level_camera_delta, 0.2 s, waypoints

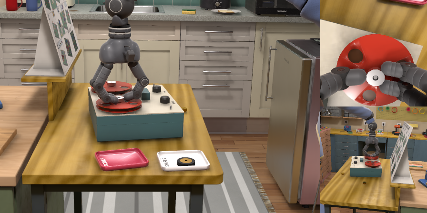R -102 413 1409, 0 100 0, -93 0 -38, 20, tips 0 -22 159, 15 20 160, -15 20 160. Base. Camera 512, 1 29 96, 100 -2 0

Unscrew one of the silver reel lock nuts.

R500500500500496500496t500502500i500499500m500497500 B500500500
